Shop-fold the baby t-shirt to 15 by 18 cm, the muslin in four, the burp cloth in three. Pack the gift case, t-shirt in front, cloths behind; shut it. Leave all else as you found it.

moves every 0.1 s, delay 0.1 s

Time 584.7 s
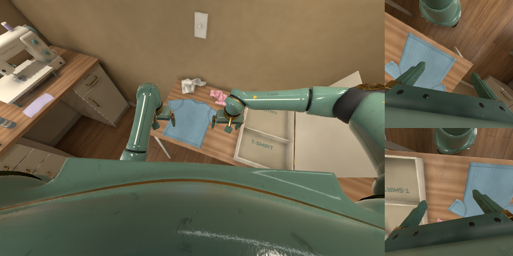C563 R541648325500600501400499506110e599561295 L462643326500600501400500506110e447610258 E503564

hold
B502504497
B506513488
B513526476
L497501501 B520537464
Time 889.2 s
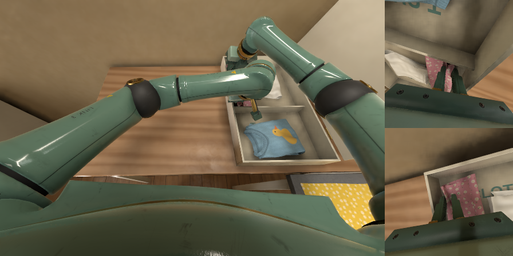C563 R544606379483592534599517504014e587560296 L548607336514589542401515502020e469562301 E503564

R500493499500499502500 L498493499500500503500
R500487498500499502500 L497487498
R502481497500499502500 L496481498
R504478497500500502500 L494478497499500500500
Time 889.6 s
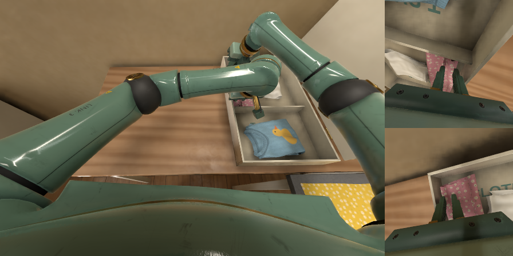C563 R545601379480592534598520505014e589558296 L547603336512590542401513502020e469559302 E503564

R506478497 L493477496498500499500
R507478496500500501500 L492477496497500498500
R508479495499500501508 L491477497498501498505
R510478495499502501500 L486478495498503498500
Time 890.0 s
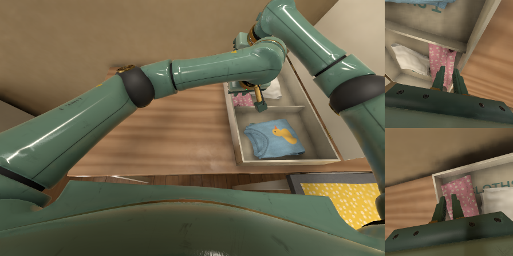C563 R547592377478592534598521505022e593555295 L544593334515591540401515502025e465556305 E503564

R513478494498504501508 L479479493497505499506
R514478493497505501500 L474478492497506499500
R514480493497505501500 L476480492497506499500
R509487495 L485488494498504499500
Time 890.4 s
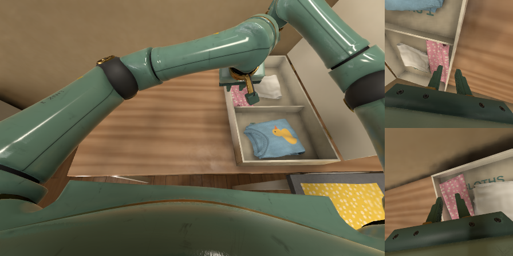C563 R553584375479592532597523498030e597550294 L535584331520592535402518509031e455553309 E503564

R504495498499502500500 L494496497
hold
R499500500500500500500 L500499500
hold
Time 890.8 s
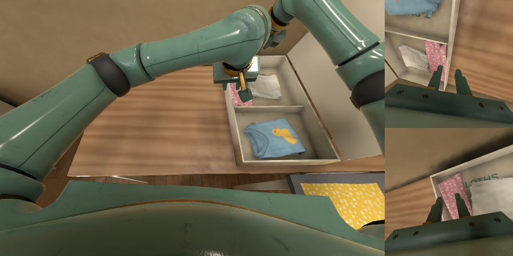C563 R554583374479592532597523496030e598549294 L533583331520592534402518511031e453553309 E503564

hold
hold
R499499499
hold
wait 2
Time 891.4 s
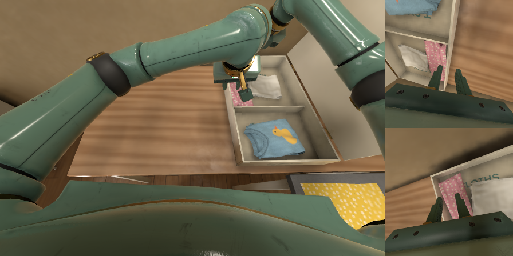C563 R554582374479592532597523496030e598549294 L533583331520592534402518510031e453553310 E503564

L482498496498501501503
L464496493497502502507
L454495492496503502500
L454495492495504502504
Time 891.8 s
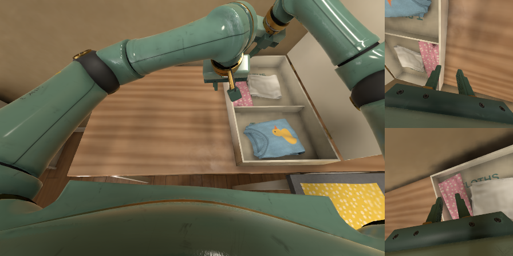C563 R554582374479592532597523497030e598549294 L522582329520593531402516512038e442552311 E503564

L454495491495503502500
L454495491495503503503e458496496
L453495491495503503500e459497494
L454496491495503503505
